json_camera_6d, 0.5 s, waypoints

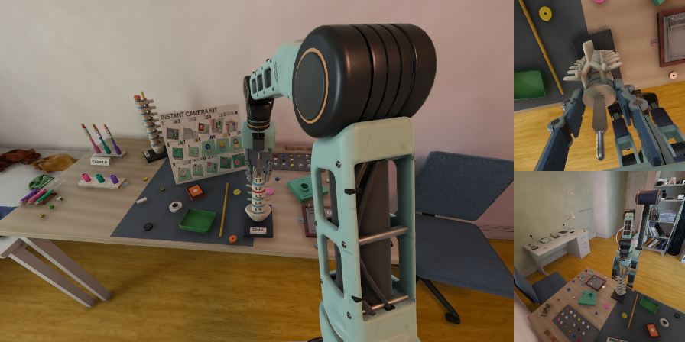R 6 13 680, 1 78 63, 100 1 -2, 44. Base. Camera 703, 0 -77 -63
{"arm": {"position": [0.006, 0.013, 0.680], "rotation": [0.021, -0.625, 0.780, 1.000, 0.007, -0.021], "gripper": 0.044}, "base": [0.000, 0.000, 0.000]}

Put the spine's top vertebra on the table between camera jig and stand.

{"arm": {"position": [0.006, -0.124, 0.570], "rotation": [0.021, -0.626, 0.779, 1.000, 0.007, -0.021], "gripper": 0.037}, "base": [0.000, 0.000, 0.000]}
